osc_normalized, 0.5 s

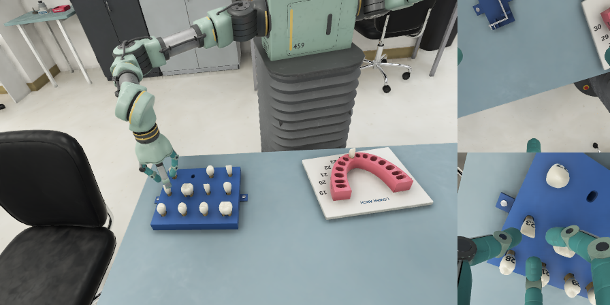R 436 -510 95, 0 1 -100, 21 98 1, 29, tips 0 -22 146, 19 11 146, -20 11 146. L 575 322 291, 0 0 -100, 0 -100 0, 142, tips 0 82 147, 71 -41 147, -71 -41 147. Base. Camera 987 -313 628, -76 -1 -65, 9 99 -13

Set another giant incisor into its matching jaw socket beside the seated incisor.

[-0.002, -0.023, -0.158, 0.000, 0.001, -0.003, 0.59, 0.000, 0.000, 0.000, 0.000, 0.000, 0.000, 0.000, 0.000, 0.000, 0.000, 0.000, 0.000, 0.000, 0.000, 0.000, -1.00, 0.000, 0.000, 0.000, 0.000, 0.000, 0.000, 0.000, 0.000, 0.000, 0.000, 0.000, 0.000]
